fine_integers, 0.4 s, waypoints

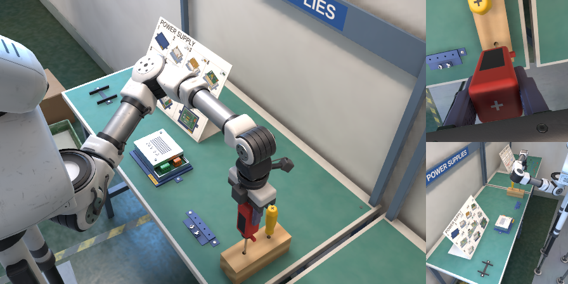R 595 -175 249, 0 0 -100, 12 -99 0, 42. Base. Camera 211 -682 1094, 35 62 -70, 87 -49 0
59477,-17546,24872,-31340,-1956,-31,4180,0,0,0

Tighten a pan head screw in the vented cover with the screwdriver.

59490,-17524,27539,-31388,-1970,-24,3195,11,18,0
